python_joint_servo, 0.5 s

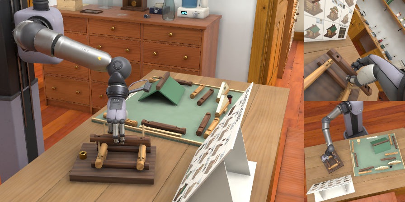R joints 121 62 38 64 -105 -70 89, 515 -554 122, 0 0 -100, 11 -99 0, 16, tips 12 25 105, 20 53 106, 5 53 105, -8 36 47. Torso joints 732. Base. Camera 761 -1505 643, -15 91 -38, 99 17 2
arm.servo_j([2.108, 1.074, 0.667, 1.122, -1.827, -1.226, 1.547])
arm.gripper.move(0.016)
arm.move_thumb(0.012, 0.025, 0.105)
arm.move_index(0.020, 0.053, 0.106)
arm.move_middle(0.005, 0.053, 0.105)
arm.move_ring(-0.008, 0.036, 0.047)
torso.move(0.732)
base.move(0.000, 0.000, 0.000)

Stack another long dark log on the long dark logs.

arm.servo_j([2.025, 1.059, 0.646, 1.114, -1.823, -1.153, 1.614])
arm.gripper.move(0.001)
arm.move_thumb(0.014, 0.038, 0.101)
arm.move_index(0.019, 0.046, 0.104)
arm.move_middle(0.005, 0.048, 0.103)
